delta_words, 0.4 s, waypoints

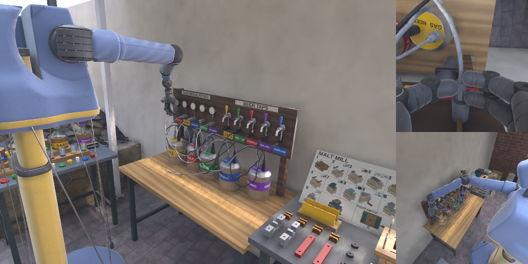R -195 486 1931, 14 98 11, -69 1 73, 5, tips 0 -16 159, 15 9 160, -15 14 162. Base. Camera 845, 1 31 95, 100 -2 0

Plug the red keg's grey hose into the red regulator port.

R down 2 near 1 tipaway 0 open 20t500492500i500514500m500509498 B500500500
